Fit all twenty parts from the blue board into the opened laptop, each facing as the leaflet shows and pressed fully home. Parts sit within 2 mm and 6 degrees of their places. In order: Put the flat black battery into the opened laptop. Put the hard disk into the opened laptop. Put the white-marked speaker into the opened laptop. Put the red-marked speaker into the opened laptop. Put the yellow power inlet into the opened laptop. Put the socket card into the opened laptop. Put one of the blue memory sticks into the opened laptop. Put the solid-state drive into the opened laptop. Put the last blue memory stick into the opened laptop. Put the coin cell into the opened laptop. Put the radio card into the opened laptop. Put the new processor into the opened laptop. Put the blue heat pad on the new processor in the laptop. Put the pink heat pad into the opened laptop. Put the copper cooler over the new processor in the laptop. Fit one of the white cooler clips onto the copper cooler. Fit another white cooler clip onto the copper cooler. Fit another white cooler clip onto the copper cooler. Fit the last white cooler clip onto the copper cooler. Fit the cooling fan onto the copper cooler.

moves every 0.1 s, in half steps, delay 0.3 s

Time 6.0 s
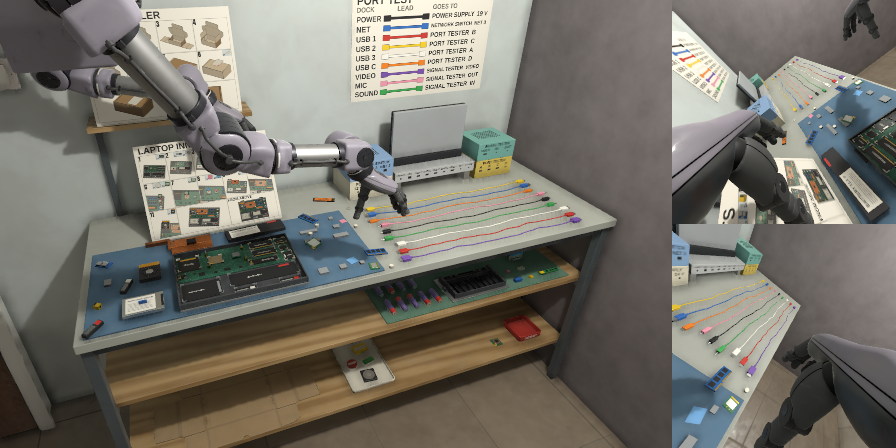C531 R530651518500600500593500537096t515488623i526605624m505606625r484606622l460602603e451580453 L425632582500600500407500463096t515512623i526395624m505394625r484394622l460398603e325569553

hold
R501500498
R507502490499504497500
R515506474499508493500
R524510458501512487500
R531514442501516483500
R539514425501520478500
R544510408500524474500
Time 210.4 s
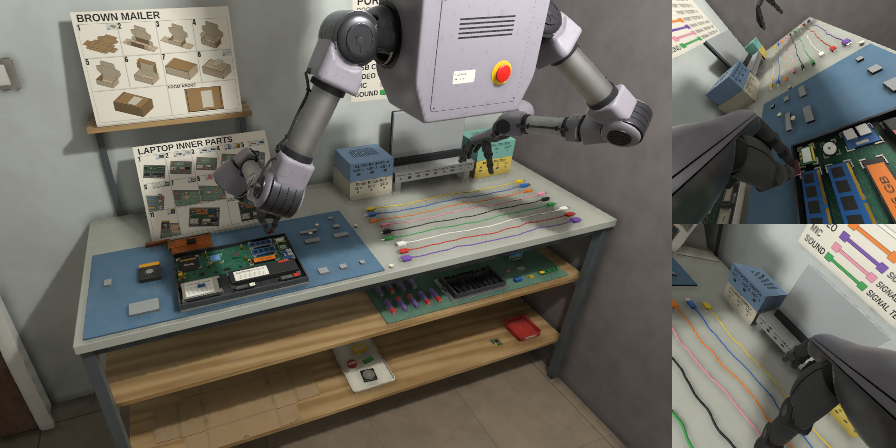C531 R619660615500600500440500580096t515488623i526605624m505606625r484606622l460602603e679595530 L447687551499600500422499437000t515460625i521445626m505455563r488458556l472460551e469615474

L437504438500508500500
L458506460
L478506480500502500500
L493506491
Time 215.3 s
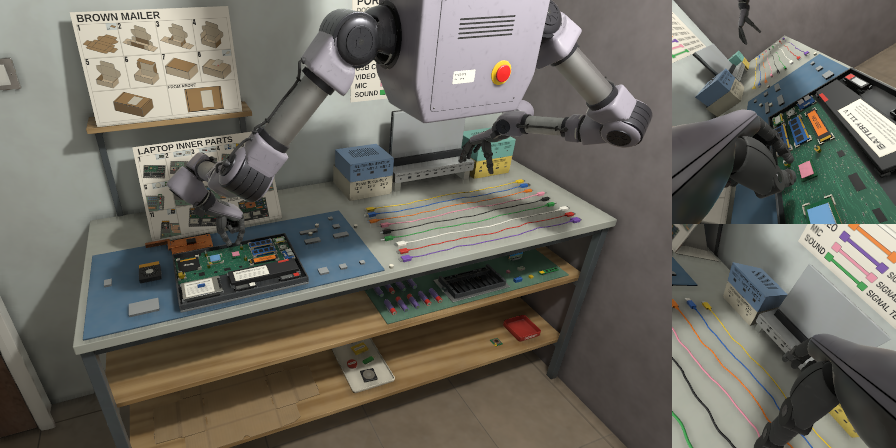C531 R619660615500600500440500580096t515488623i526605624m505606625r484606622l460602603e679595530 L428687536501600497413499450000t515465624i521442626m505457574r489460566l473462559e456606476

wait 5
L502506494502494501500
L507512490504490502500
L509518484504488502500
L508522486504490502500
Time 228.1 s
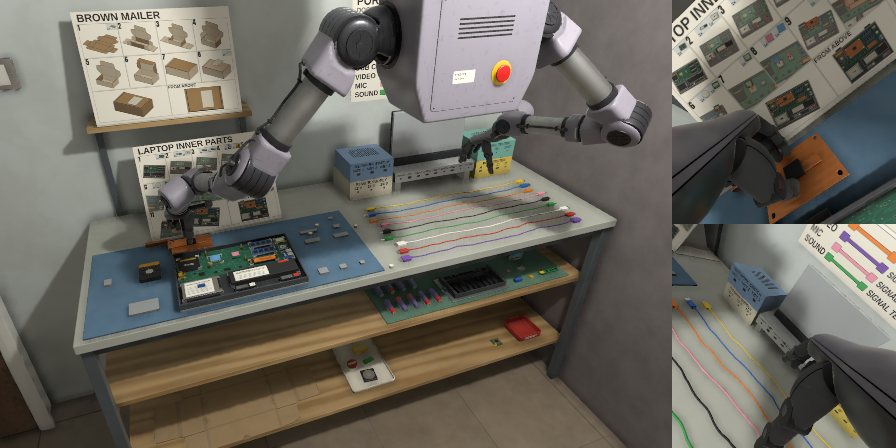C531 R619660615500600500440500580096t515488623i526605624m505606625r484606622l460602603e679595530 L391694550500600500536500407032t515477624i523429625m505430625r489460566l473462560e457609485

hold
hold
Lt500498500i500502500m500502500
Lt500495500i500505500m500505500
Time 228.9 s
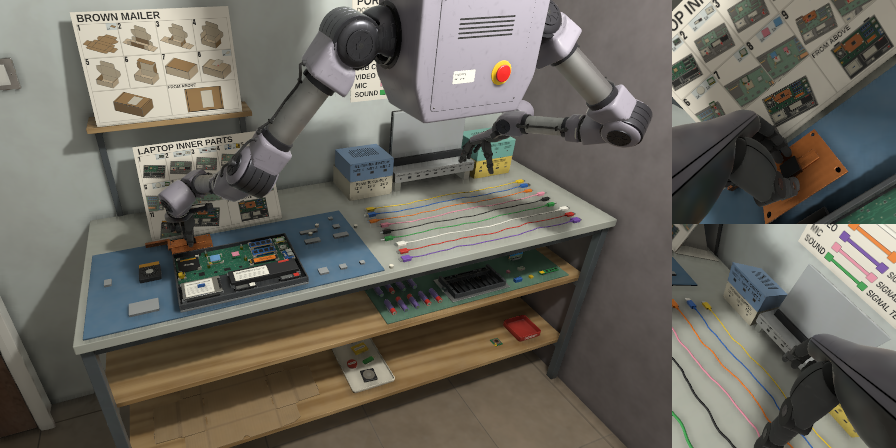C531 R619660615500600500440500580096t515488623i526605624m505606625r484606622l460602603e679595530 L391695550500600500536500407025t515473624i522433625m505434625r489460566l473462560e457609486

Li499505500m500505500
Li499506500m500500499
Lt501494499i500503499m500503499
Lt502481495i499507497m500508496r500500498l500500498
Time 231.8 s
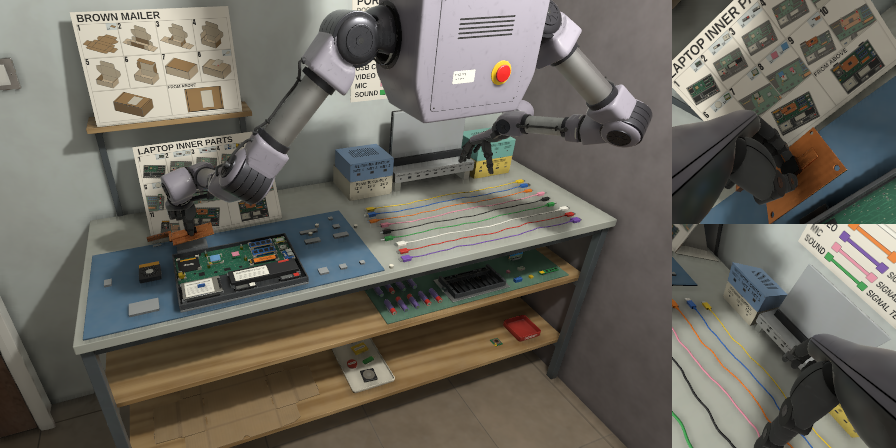C531 R619660615500600500440500580096t515488623i526605624m505606625r484606622l460602603e679595530 L397684546497600499537500407016t514470624i522440625m505439626r488458556l472460552e459606466

L577504452499500506500
L551506467500500504500
L528506481t505471488m500516491r500499500l500499499
L511502496499502502500
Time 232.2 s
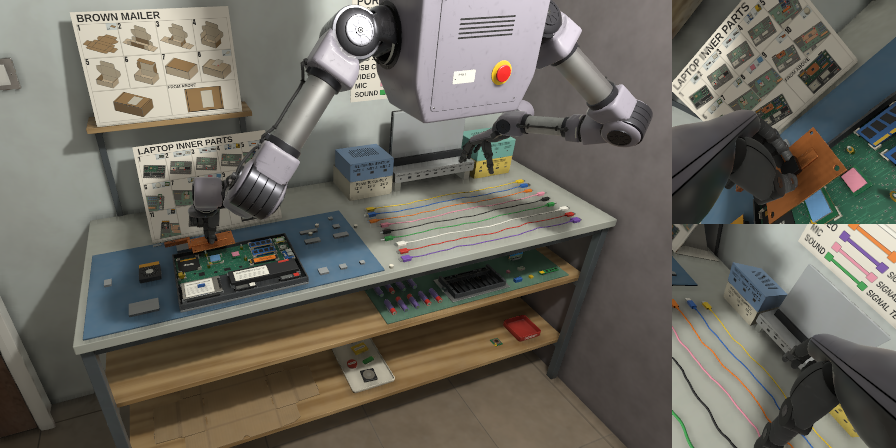C531 R619660615500600500440500580096t515488623i526605624m505606625r484606622l460602603e679595530 L416684534491600498537501407016t514470624i522440625m505439626r488458556l472460552e469602448

hold
L500500500
hold
hold
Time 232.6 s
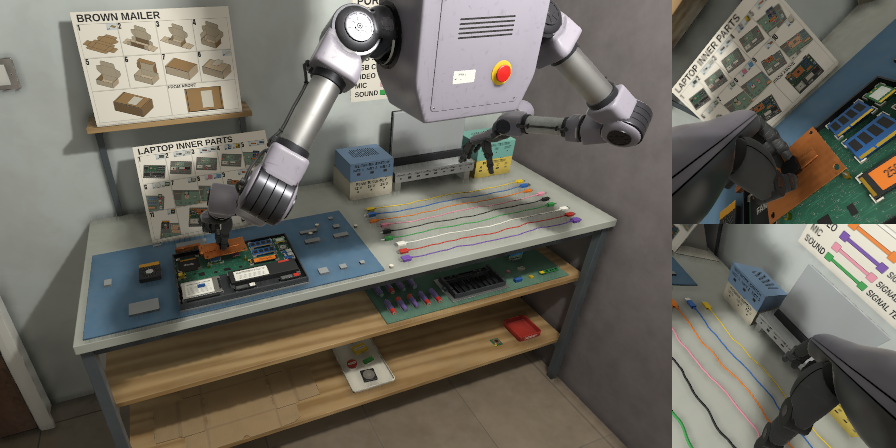C531 R619660615500600500440500580096t515488623i526605624m505606625r484606622l460602603e679595530 L422685530489599497536502407016t515470624i522439625m505440625r488457556l472460551e472602445

hold
hold
L498506499
L498512499502504501500
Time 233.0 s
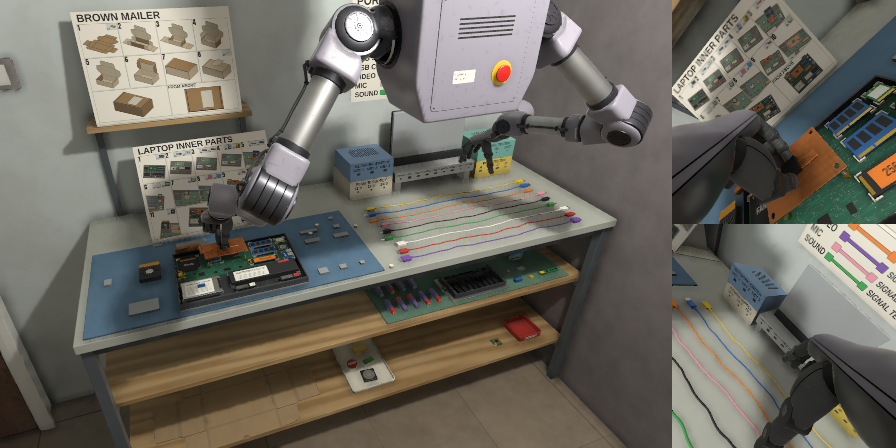C531 R619660615500600500440500580096t515488623i526605624m505606625r484606622l460602603e679595530 L422685530489599497536501407016t516470624i522439625m505440625r488457556l472460551e472602445

L500514500
L500514500500504500500t502471488
L498514499
L498510499
L500510500
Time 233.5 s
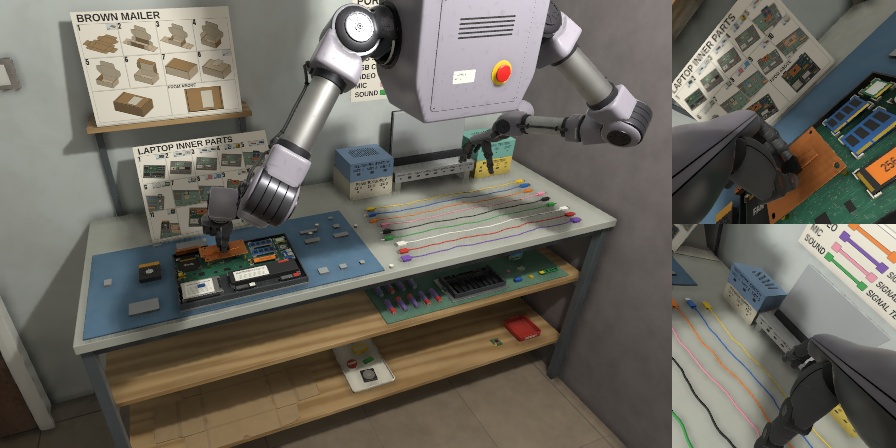C531 R619660615500600500440500580096t515488623i526605624m505606625r484606622l460602603e679595530 L422688530489599498534502406016t516470624i522439625m505440625r488457556l472460551e473604447

L500510500
L500508500
L498504499
L498502499
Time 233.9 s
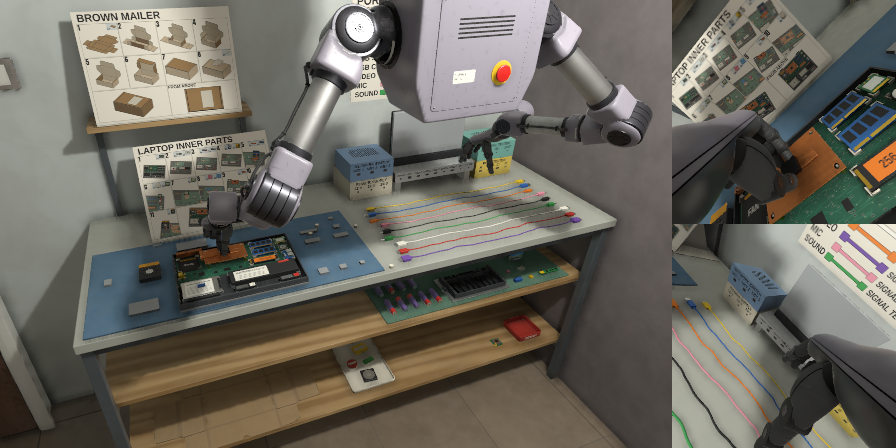C531 R619660615500600500440500580096t515488623i526605624m505606625r484606622l460602603e679595530 L422691530489599498533502406016t515470624i522439625m505440625r488457556l472460551e474606448

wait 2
L498504499t501485496i499508498m500508497
L498502499t500499500i500501500m500501500
Lt500501500i500499500m500499500
Li500499500
Li500499500m500499500
Lt500500499i500498500m500499500
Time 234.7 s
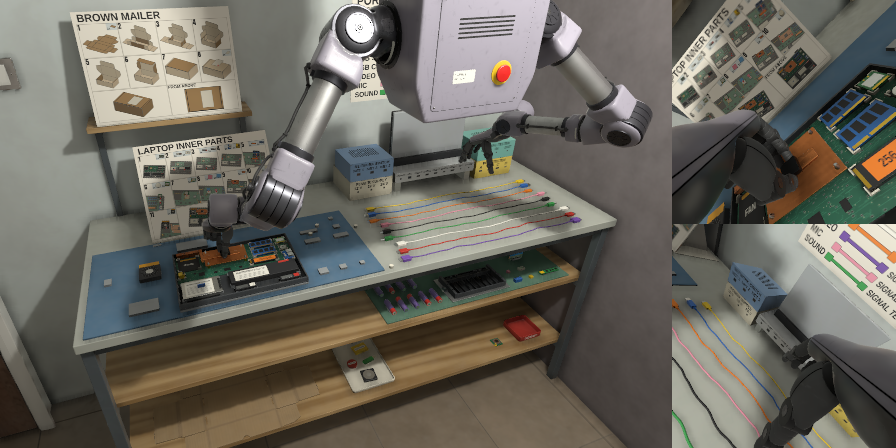C531 R619660615500600500440500580096t515488623i526605624m505606625r484606622l460602603e679595530 L422691530489599498533502406019t515473624i522439625m505439626r488457556l472460551e474606449

Lt500504500i501494500m500495500
Li501492500m500494500r500502505l500501504
Lt500502500i501492500r500501505
Li501494501r500501505l500501504
Lt500501501r500501505l500501504
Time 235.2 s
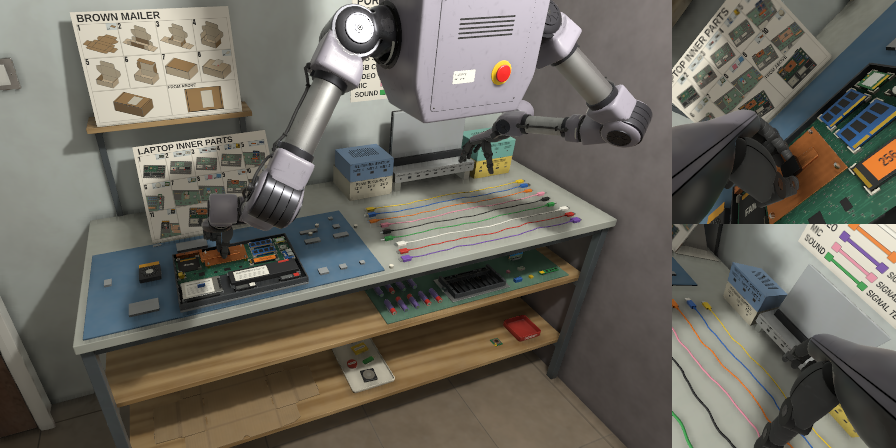C531 R619660615500600500440500580096t515488623i526605624m505606625r484606622l460602603e679595530 L421692530489599498533502406024t515475624i522436625m505436625r488457556l472460551e474606449

Li500498500r500501505l500502505
L502500501t500495500i500501500m500503499l500501503
L502498501t501490498i500505499m500505498r500500499l500500499
L500496500t501489497m500505498r500500497
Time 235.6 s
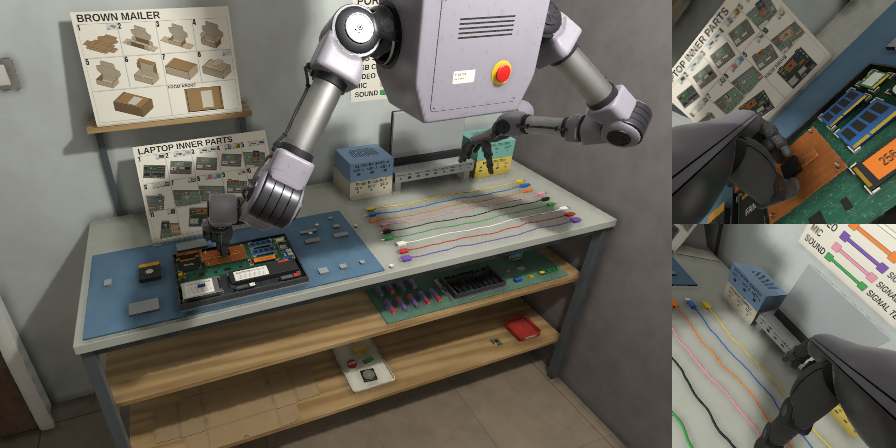C531 R619660615500600500440500580096t515488623i526605624m505606625r484606622l460602603e679595530 L421692530489599498533502406030t515476624i522431625m505432626r489459563l473461556e474606449

L500492500t500502500i500501500m500498500r500500501l500501501
L499490502i500498501m500496501
Lt500505502
Lt500502501l500500501
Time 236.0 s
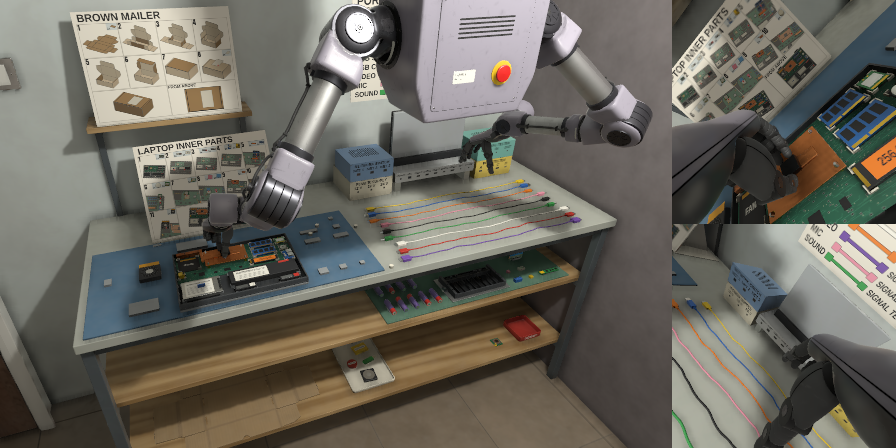C531 R619660615500600500440500580096t515488623i526605624m505606625r484606622l460602603e679595530 L422691530489599498533501406020t515470623i522434625m505436624r489460563l473462557e474606448

hold
hold
Li500498500m500501500
Lt500508501i501489502m500507496
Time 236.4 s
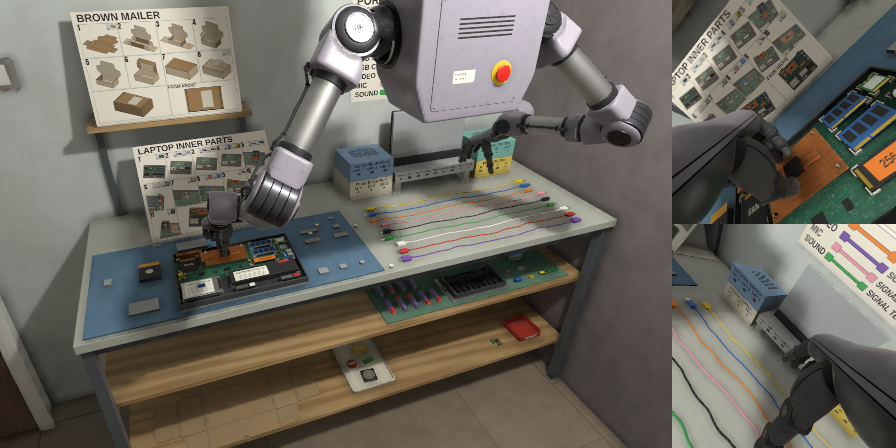C531 R619660615500600500440500580096t515488623i526605624m505606625r484606622l460602603e679595530 L422690530489599498533502406028t515475625i522432626m505432625r489460566l473463559e474605448

Lt499522501i502476502m500521477
Lt500531500i503470500m500523461
Lt500529497i502475497m500513460
Lt501518497m500504472
Lm500500488
Lm500501495
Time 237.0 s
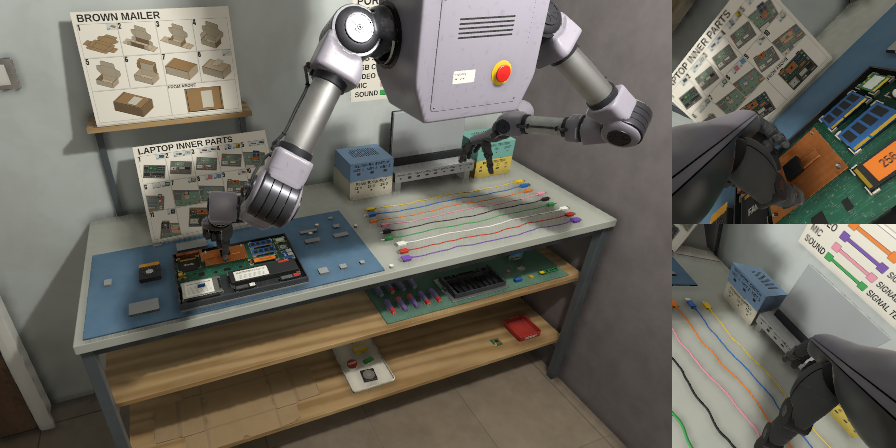C531 R619660615500600500440500580096t515488623i526605624m505606625r484606622l460602603e679595530 L422690530489599498533502406055t514500626i525404627m505455594r489460566l473463559e474605448

hold
B500496500
B500484500
B500467500
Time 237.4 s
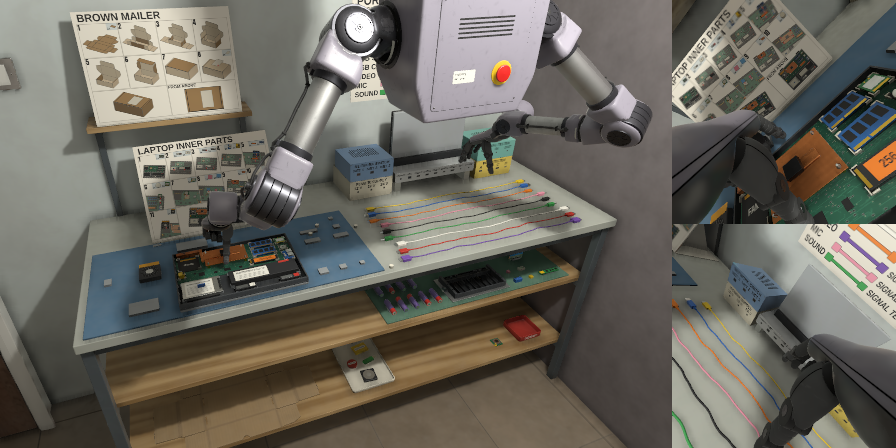C531 R619660615500600500440500580096t515488623i526605624m505606625r484606622l460602603e679595530 L422690530489599498533502406071t515512623i526396625m505456575r489460566l473463559e474605448

B500454499
B501447499
B501448499
B500456500
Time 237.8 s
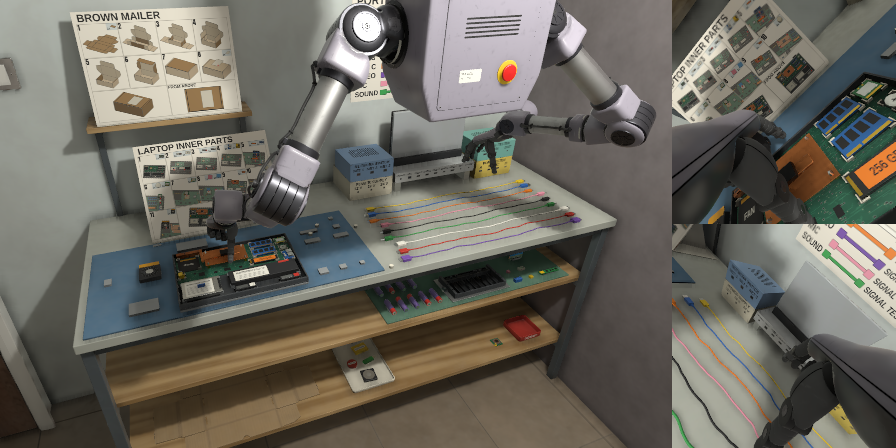C531 R627660618500600500440500580096t515488623i526605624m505606625r484606622l460602603e690595535 L429690533489599498533502406071t515512623i526396625m505456575r489460566l473463559e485605452

B500470500
B500487500
hold
hold
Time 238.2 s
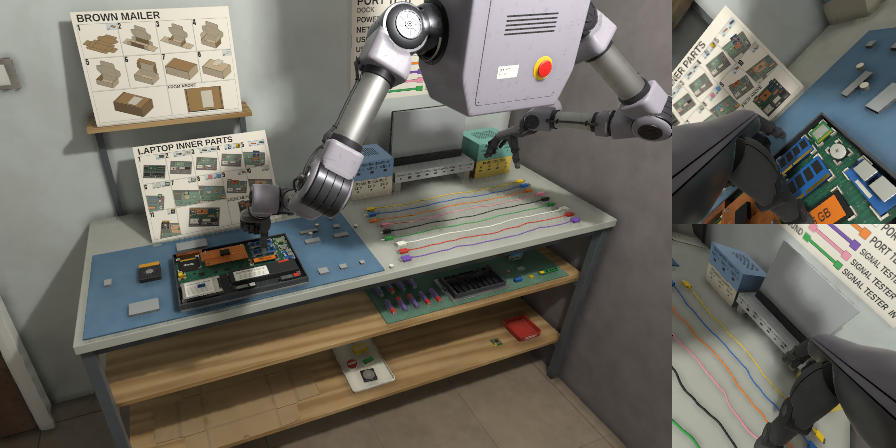C531 R647660627500600500440500580096t515488623i526605624m505606625r484606622l460602603e708595542 L450690542489599498533502406071t515512623i526396625m505456575r489460566l473463559e502605460

hold
hold
hold
hold
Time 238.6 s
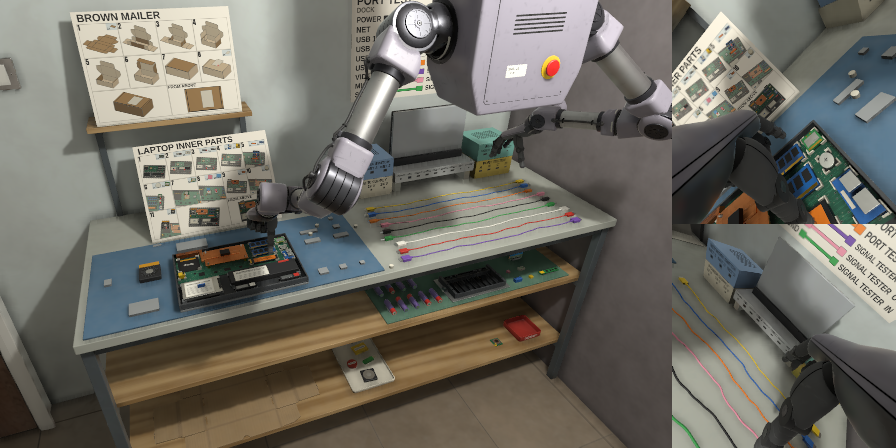C531 R648660627500600500440500580096t515488623i526605624m505606625r484606622l460602603e708595542 L450690542489599498533502406071t515512623i526396625m505456575r489460566l473463559e502605460

L506498507500498500500t500499500i500501500
L514494517501496498500t500496501i500505501
L530494537502492496500t499493501i499508501
L546494555502488496500t499490501i499509500
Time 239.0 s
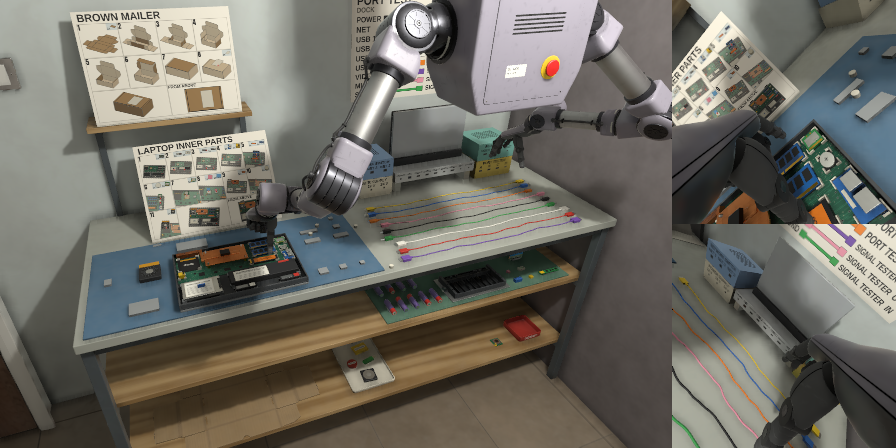C531 R648660627500600500440500580096t515488623i526605624m505606625r484606622l460602603e708595542 L450690543489599498533502406071t515512623i526396625m505456575r489460566l473463559e503605460

L562496570502484494500t500489501i499510500
L566500574503484493500t500489497i499510495
L566500578503482493500t500489491i499510491
L567500577501482494500t500490488i499510487
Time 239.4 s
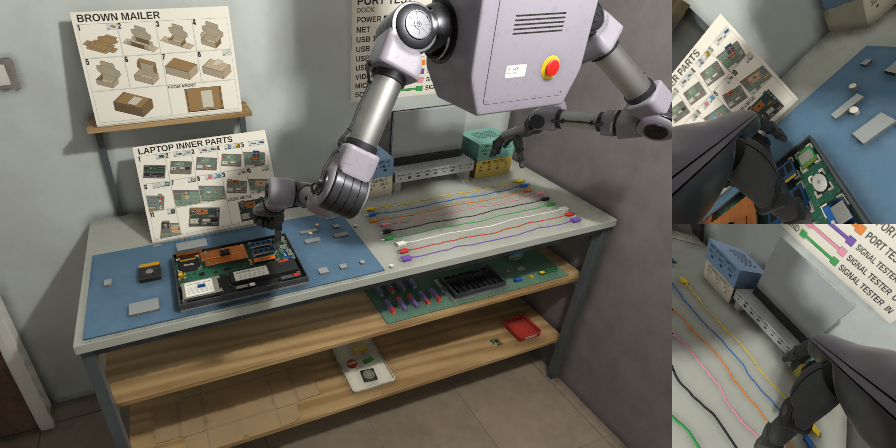C531 R648660627500600500440500580096t515488623i526605624m505606625r484606622l460602603e708595542 L458689552491600498540502408057t515503624i525406626m505456575r489460566l473463559e512613466

L564500573501484494500t500491486i499509488
L560504569502484494500t500491491i499510493
L546512555502488494500t500490495i499510497
L534520538502492496500t500489499i499510499
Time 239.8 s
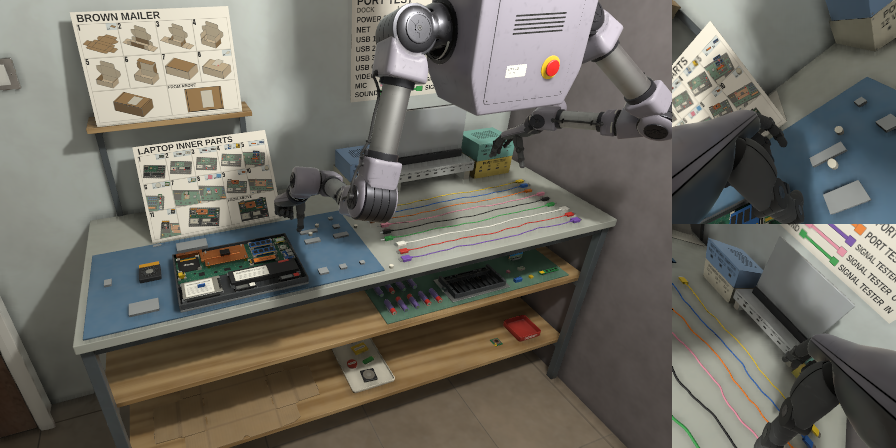C531 R648660627500600500440500580096t515488623i526605624m505606625r484606622l460602603e708595542 L473689568497600499552501414036t515489615i524420615m505456575r489460566l473463559e529623482

L516522518t500495500i499505500
L506518507t500498500i499505500
L500508500500500500500
Lt501499500
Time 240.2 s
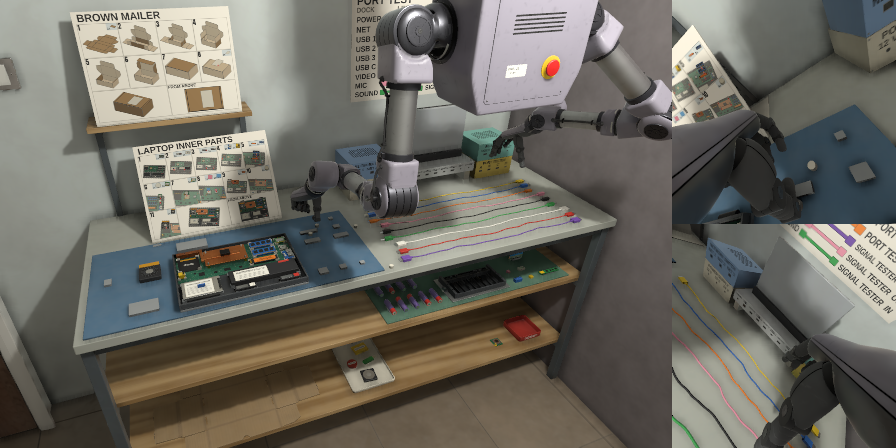C531 R648660627500600500440500580096t515488623i526605624m505606625r484606622l460602603e708595542 L482692579500600500559500419018t515477608i523432610m505456575r489460566l473463559e538626492

L500500500t500497500
Lt500497500
Lt500500499i500501500
Lt501498499i500504498m500500498r500500499l500500499
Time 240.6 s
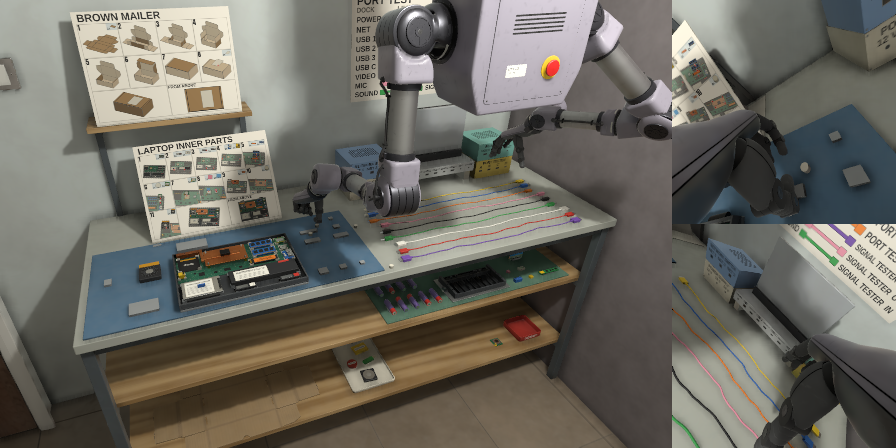C531 R648660627500600500440500580096t515488623i526605624m505606625r484606622l460602603e708595542 L482693579500600500559500419015t515475608i522436610m505456575r489460566l473463559e538626492

Lt500498500i500499500m500500499r500501500l500499500
Lt500498500i500501499
Li500498501m500500501r500500501l500500501
hold
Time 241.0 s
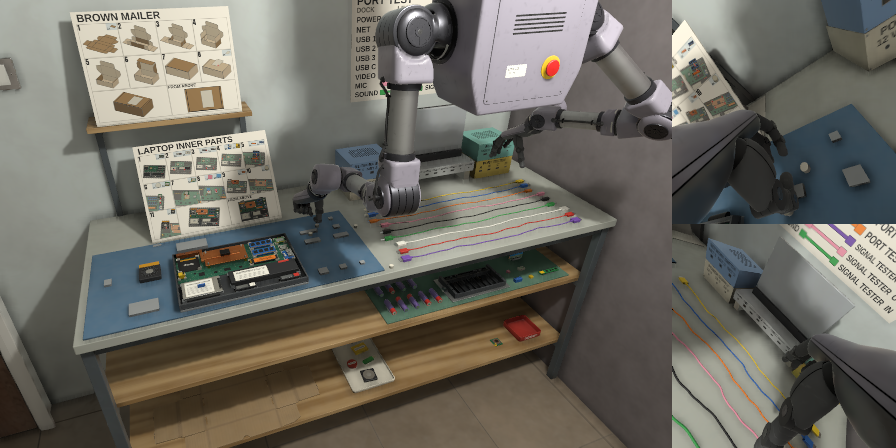C531 R648660627500600500440500580096t515488623i526605624m505606625r484606622l460602603e708595542 L482694579500600500559500419011t516472608i522438609m505456573r489460565l473462559e538626492

Lt500500501
L503506503
L508514508500502500500
L513522510
L513526510500502500500
L508524506
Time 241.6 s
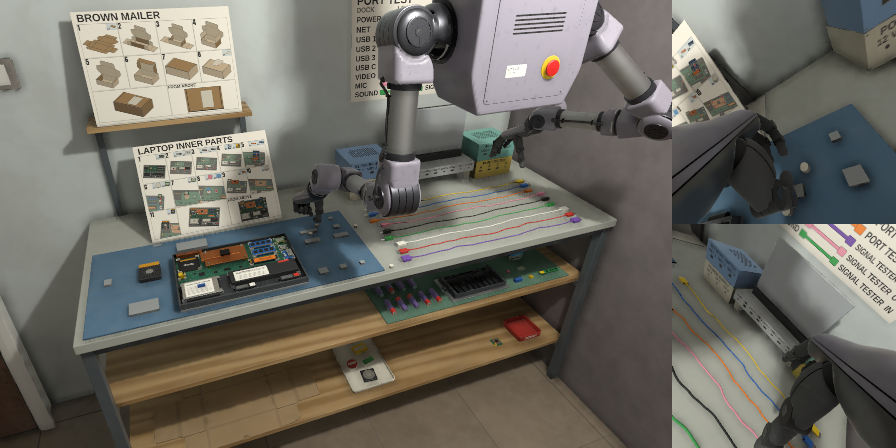C531 R648660627500600500440500580096t515488623i526605624m505606625r484606622l460602603e708595542 L483695579500600500558500419011t516472609i522436610m505456574r489460566l473462560e539626493

L502518501
L501512498
L500508500
hold
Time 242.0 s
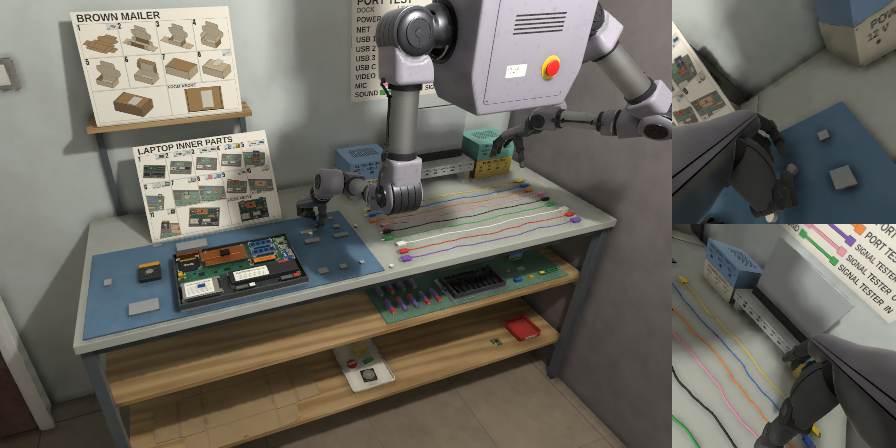C531 R648660627500600500440500580096t515488623i526605624m505606625r484606622l460602603e708595542 L485700581500600500557500418011t516472609i522436610m505456574r489460566l473462560e540627496

hold
Lt500498500i500502500
Lt500494500i500505500
hold
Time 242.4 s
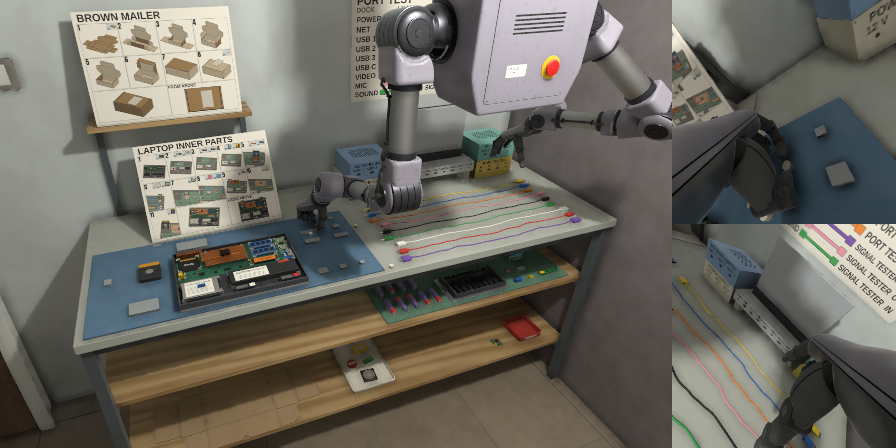C531 R648660627500600500440500580096t515488623i526605624m505606625r484606622l460602603e708595542 L485701581500600500557500418011t516472609i522436610m505456574r489460566l473462560e540627496

Li500505500
Lt500498500i500505500
Lt500498500i500505500
Lt500502500i500501500
L501502498t500499498i500502498m500500499r500500499l500500499
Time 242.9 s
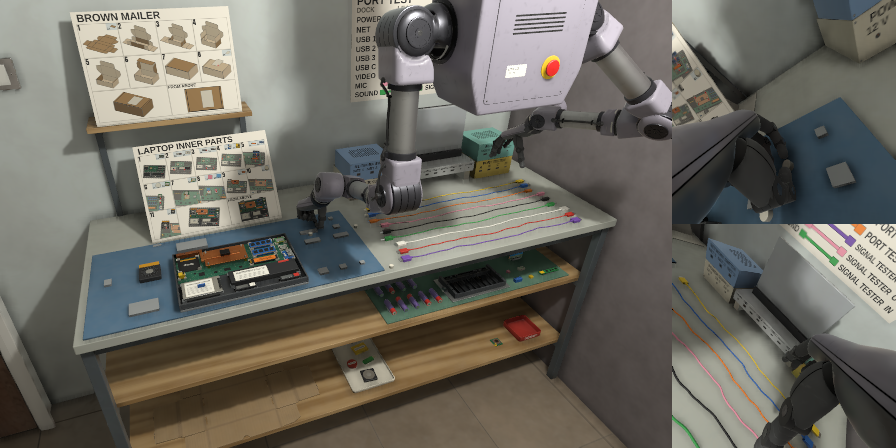C531 R648660627500600500440500580096t515488623i526605624m505606625r484606622l460602603e708595542 L485701581500600500557500418002t516466609i522442610m505456574r489460566l473462560e540627496

Lt501497497i500503497m500500497r500500497l500500497
Li500503498
Lt501495499i500504499m500500497r500500497
Lm500500497r500500497l500500498
